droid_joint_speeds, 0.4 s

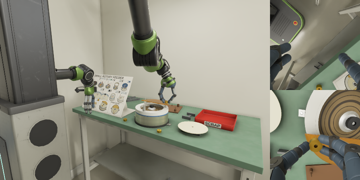R joints -20 32 56 -36 -92 -84, 629 -86 138, -3 5 -100, -22 97 6, 14, tips 0 -17 145, 12 14 146, -12 14 147. L joints 4 -29 118 -24 -56 -139, 329 274 102, 0 0 -100, 81 59 0, 88, tips 0 53 146, 12 -52 147, -12 -52 147. Torso joints 826. Base. Camera -274 -501 409, 79 58 -20, 59 -81 -1

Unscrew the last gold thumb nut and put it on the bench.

[0.11, -0.33, 0.51, 0.62, 0.98, -2.01, 1.00, 0.000, 0.000, 0.000, 0.000, 0.000, 0.000, 0.000, 0.000, 0.000, 0.00, 0.00, 0.00, 0.00, 0.00, 0.00, 0.30, 0.000, 0.000, 0.000, 0.000, 0.000, 0.000, 0.000, 0.000, 0.000, 0.000, 0.000, 0.000, 0.000]
